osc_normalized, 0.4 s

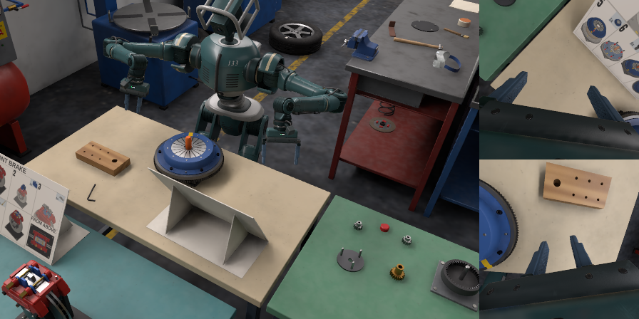R 418 -271 212, 22 -9 -97, 24 -96 14, 40. L 477 415 218, 39 17 -91, 40 -92 0, 110. Base. Camera 1747 732 1277, -72 -27 -63, -39 92 5

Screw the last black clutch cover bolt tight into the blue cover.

[0.139, -0.346, 0.014, 0.059, -0.159, -0.395, 0.28, 0.000, 0.000, 0.000, 0.000, 0.000, 0.000, -1.00, 0.000, 0.000, 0.000]
